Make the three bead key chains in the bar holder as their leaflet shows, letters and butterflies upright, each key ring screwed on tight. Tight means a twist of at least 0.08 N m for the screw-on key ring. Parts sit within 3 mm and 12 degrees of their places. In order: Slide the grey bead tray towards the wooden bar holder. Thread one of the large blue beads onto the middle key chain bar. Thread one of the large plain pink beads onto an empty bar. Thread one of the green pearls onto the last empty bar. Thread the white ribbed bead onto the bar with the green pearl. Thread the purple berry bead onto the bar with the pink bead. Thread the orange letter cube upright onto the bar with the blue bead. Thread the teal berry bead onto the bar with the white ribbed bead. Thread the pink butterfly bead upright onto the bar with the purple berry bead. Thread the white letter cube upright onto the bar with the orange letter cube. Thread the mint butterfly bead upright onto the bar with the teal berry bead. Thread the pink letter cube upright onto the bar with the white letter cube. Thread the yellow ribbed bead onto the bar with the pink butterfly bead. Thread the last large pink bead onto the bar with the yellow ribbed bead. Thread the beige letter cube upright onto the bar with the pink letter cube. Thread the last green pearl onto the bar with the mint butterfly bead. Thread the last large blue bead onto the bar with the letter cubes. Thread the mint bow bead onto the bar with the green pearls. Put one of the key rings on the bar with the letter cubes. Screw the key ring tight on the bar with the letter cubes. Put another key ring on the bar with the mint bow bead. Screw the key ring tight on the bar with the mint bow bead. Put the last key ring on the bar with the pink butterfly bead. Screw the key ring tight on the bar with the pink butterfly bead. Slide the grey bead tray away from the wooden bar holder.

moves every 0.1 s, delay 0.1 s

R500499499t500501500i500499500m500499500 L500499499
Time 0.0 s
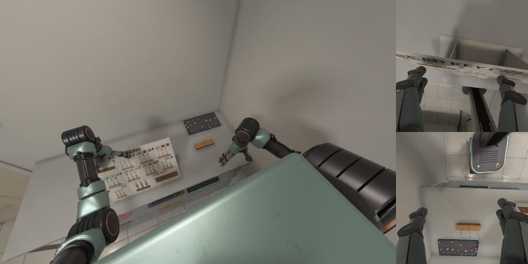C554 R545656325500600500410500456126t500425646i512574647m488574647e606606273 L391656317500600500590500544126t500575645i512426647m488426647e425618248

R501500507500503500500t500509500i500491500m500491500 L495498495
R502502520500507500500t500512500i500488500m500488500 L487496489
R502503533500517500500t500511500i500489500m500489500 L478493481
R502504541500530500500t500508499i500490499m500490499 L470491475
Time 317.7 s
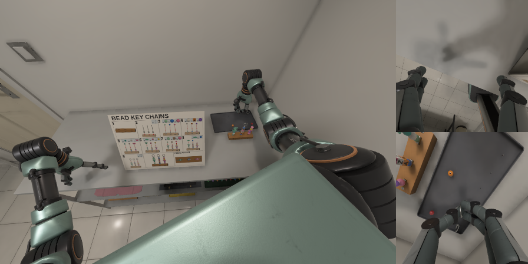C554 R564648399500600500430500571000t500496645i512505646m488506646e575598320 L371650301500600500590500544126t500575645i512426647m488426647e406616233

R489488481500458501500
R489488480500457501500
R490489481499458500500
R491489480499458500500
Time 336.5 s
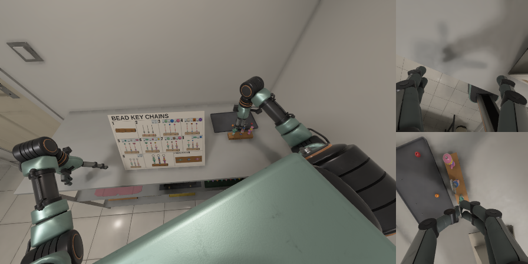C554 R553638363500600500480500402000t500492645i512505646m488507647e597601301 L371650301500600500590500544126t500575645i512426647m488426647e406616234

R500499499500552499500i500498499
R499499499501554500500t500504499i500497499m500496499
R499499500501555500500t500505498i500496498m500495498
R500499500501556500500t500506498m500494498
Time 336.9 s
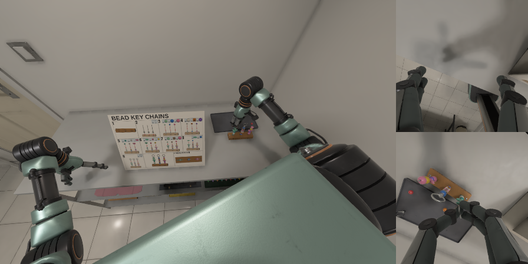C554 R552638363500600500418500443000t500494644i512503645m488506646e597601301 L371650301500600500590500544126t500575645i512426647m488426647e406616234

R500499500500556500500t500507497i500495498m500493497
R500499500500555500500i500494498m500492497
R500499500500555500500t500508496
R500499500501556500500i500493497
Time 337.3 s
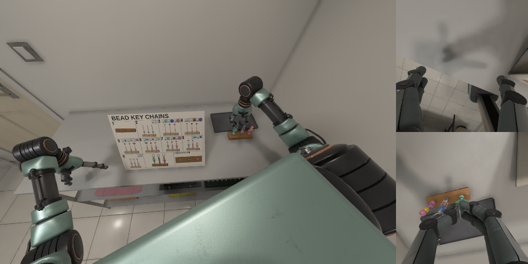C554 R552638364500600500402500522000t500494644i512503645m488506646e596602301 L371650301500600500590500544126t500575645i512426647m488426647e406616234

R501499500501555500500t500509496m500492497
R501499500500556500500
R501499500500556500500
R501499499500555500500
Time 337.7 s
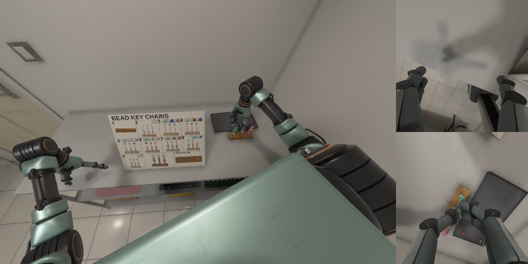C554 R552638364500600500451500587000t500494644i512502645m488506646e596602302 L371650301500600500590500544126t500575645i512426647m488426647e406616234

R502499499501541500500
R501499499501518500500
R500499499500505500500t500508497i500495498
Rt500506497i500496498m500494497
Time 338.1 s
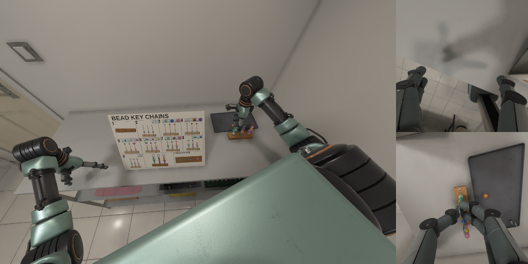C554 R553638364500600500506500600000t500494645i512502645m488506646e597601302 L371650301500600500590500544126t500575645i512426647m488426647e406616234

hold
Rt500503499i500498499m500497499
Rt500500499i500500499m500501500
Rt500498500i500502500m500502500
Rt500497500i500503500m500503500
Rt500496500i500504500m500504500
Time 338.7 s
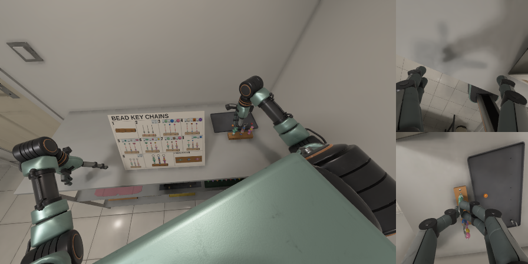C554 R552638364500600500507500600000t500493644i512504645m488507647e596601302 L371650301500600500590500544126t500575645i512426647m488426647e406616234

Rt500493500i500508500m500506500
Rt500494501i500508501
Rm500504500
hold
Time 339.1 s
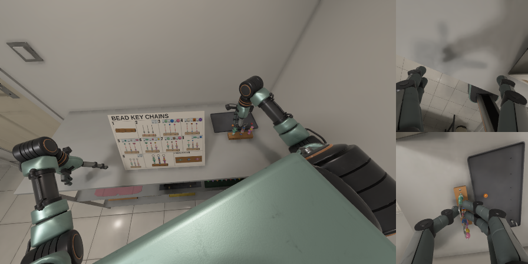C554 R552638364500600500507500600007t500487645i512510645m488512646e596601302 L371650301500600500590500544126t500575645i512426647m488426647e406616234

hold
R500495499500494500500i500501500
R499489498500485500500
R499486498500470500500
